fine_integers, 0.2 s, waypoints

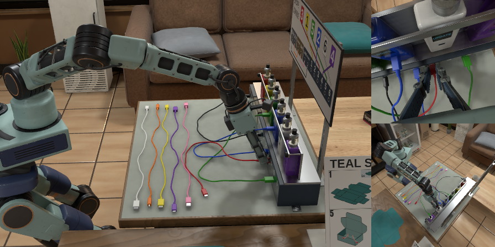R 571 -452 838, 36 -20 -91, -48 -88 0, 16. Base. Camera -139 -1312 1623, 40 75 -52, 87 -49 -3
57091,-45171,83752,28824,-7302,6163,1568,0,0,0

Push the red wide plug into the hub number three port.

57039,-45163,83699,28718,-7248,6438,2588,26,-19,1
